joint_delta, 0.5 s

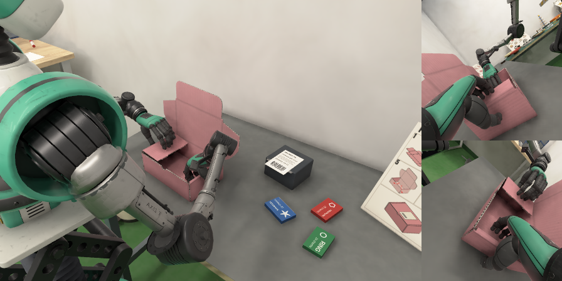R joints 24 24 -32 91 58 -79 -62, 431 -84 800, 3 -8 -100, -1 100 -8, 66, tips 15 8 124, 20 90 124, 4 90 125, -13 81 122, -28 83 109. L joints 30 43 -42 79 125 -66 -95, 434 114 854, 0 -58 -82, -1 82 -57, 52, tips 15 -15 124, 21 -80 125, 4 -83 125, -12 -78 122, -27 -87 109. Torso joints 314. Base. Camera -119 -643 1510, 61 56 -56, 68 -73 0

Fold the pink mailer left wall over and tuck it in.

R502499490489483501501496t500501500i500495501m500497500r500500500l500500500 L569550397613313601664485t500492500i500508500m500506500r500506500l500513500 B500500500
